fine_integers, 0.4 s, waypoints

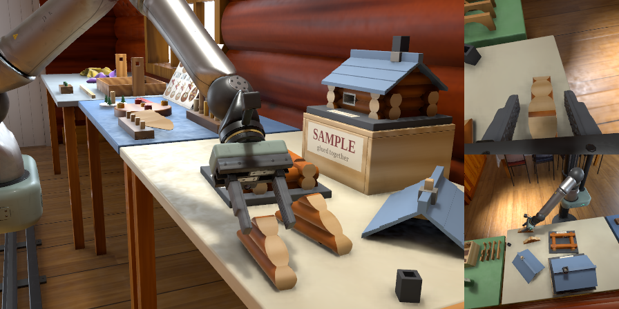R 410 -542 66, -9 -75 -65, -99 11 0, 52. Base. Camera 116 -1075 317, 40 88 -25, 91 -41 1
40999,-54192,6634,15972,-17917,7322,5210,0,0,0

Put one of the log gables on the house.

41007,-54195,2312,15976,-17912,7326,5210,-2,18,0
